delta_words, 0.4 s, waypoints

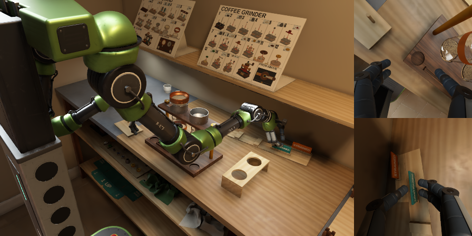R 471 729 1004, 54 83 -10, -60 30 -74, 20, tips 0 -18 145, 12 18 146, -12 18 146. L -138 717 1067, 23 95 21, 96 -18 -21, 91, tips 0 55 146, 12 -54 147, -12 -54 147. Base. Camera 1623, 0 52 85, 100 0 0

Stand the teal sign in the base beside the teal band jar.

R right 4 down 2 away 2 tipnear 2 tipleft 2 open 4t500498501i500502501m500502501 L right 0 tipaway 0t500500500i500500500m500500500 B500500500
